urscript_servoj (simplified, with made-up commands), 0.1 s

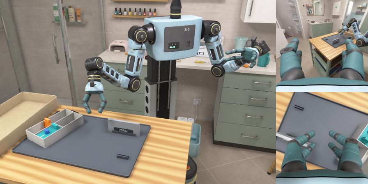R joints 3 7 62 124 25 -105 56, 330 -551 137, 53 -17 -83, -28 -96 1, 34, tips 19 -25 131, 19 25 131, -19 26 131, -19 -25 131. L joints 3 16 23 125 -79 88 -137, 415 171 321, 32 -95 -7, -95 -32 0, 112, tips 19 66 131, 19 -66 131, -19 -66 131, -19 66 131. Torso joints 781. Base. Camera 1293 -687 687, -85 31 -43, 35 94 -1
right: servoj([0.0473, 0.1274, 1.0906, 2.1578, 0.4344, -1.8243, 0.9762])
right: rq_move(178)
right: set_thumb([0.019, -0.025, 0.131])
right: set_index([0.019, 0.025, 0.131])
right: set_middle([-0.019, 0.026, 0.131])
right: set_ring([-0.019, -0.025, 0.131])
left: servoj([0.0545, 0.2727, 0.4032, 2.1858, -1.3845, 1.5370, -2.3847])
left: rq_move(0)
left: set_thumb([0.019, 0.066, 0.131])
left: set_index([0.019, -0.066, 0.131])
left: set_middle([-0.019, -0.066, 0.131])
left: set_ring([-0.019, 0.066, 0.131])
set_torso([0.781])
set_base([0.000, 0.000, 0.0000])

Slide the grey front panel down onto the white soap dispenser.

right: servoj([-0.0608, 0.2429, 1.0047, 2.0972, 0.7487, -1.8774, 0.8035])
right: rq_move(179)
left: servoj([0.0523, 0.2718, 0.4034, 2.1873, -1.3851, 1.5367, -2.3861])
